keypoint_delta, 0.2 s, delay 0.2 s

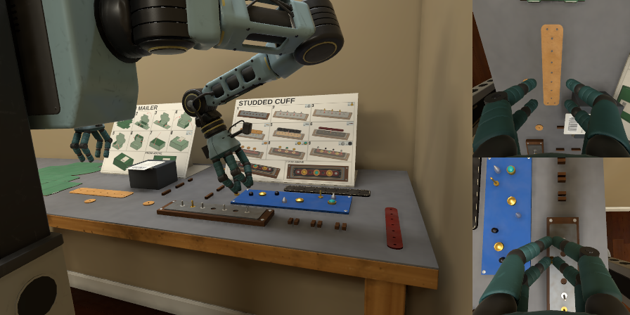R 0 218 738, 40 90 -16, -40 1 -92, 0, tips 19 -5 131, 19 8 131, -19 9 132, -19 -8 132. L -462 168 987, 0 100 0, 40 0 92, 43, tips 19 29 131, 19 -29 131, -19 -29 131, -19 30 131. Base. Camera 293, -1 20 98, 100 6 0

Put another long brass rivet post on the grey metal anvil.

R441519498499500499499500499t500504498i500496498m500494497r500506498 L499500500503500505499500496t500500500i500499500m500499500r500501500
